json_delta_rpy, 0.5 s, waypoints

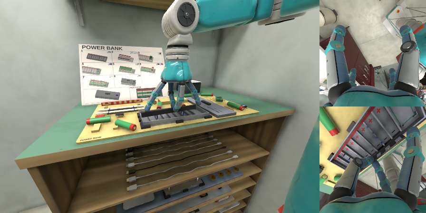R 353 -302 55, 0 0 -100, -91 40 0, 0, tips 0 -6 124, 83 0 118, 0 7 124, -83 0 118. L 387 290 431, 0 0 -100, 0 -100 0, 126, tips 0 73 123, 73 0 123, 0 -73 123, -73 0 123. Base. Head -41 21. Camera 148 -62 172, 70 -62 -35, -66 -75 0

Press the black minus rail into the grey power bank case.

{"right": {"position": {"x": -9.1, "y": -2.0, "z": -2.5}, "rotation": {"roll": 0.0, "pitch": 0.3, "yaw": 0.0}, "thumb": {"thumb_x": 0.0, "thumb_y": 6.4, "thumb_z": -3.3}, "index": {"index_x": -0.1, "index_y": 0.0, "index_z": 0.1}, "middle": {"middle_x": 0.0, "middle_y": -10.0, "middle_z": -5.1}, "ring": {"ring_x": 0.3, "ring_y": 0.0, "ring_z": 0.2}}, "left": {"position": {"x": 0.3, "y": 0.2, "z": -0.2}, "rotation": {"roll": 0.0, "pitch": -0.1, "yaw": 0.0}}, "head": {"pan": -0.1, "tilt": 0.0}}
